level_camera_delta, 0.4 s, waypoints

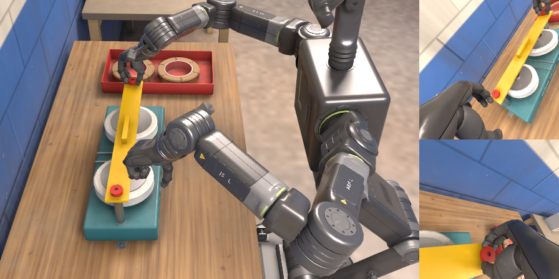R -208 872 1206, 0 100 0, -83 0 56, 20, tips 11 30 123, 26 64 125, 4 66 125, -10 41 57, -21 41 52. L -101 778 715, -1 100 0, 89 1 -46, 50, tips 15 -14 124, 24 -79 125, 6 -79 126, -10 -40 66, -22 -39 59. Base. Camera 1851, 2 68 73, 100 -4 0

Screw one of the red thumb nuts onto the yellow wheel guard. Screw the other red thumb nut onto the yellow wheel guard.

R500500502501529500485t515533485i495482493m501481491r500502499l500501499 L500500500500500500499t500500500i500500500m500500500r500500500l501500499 B500500500
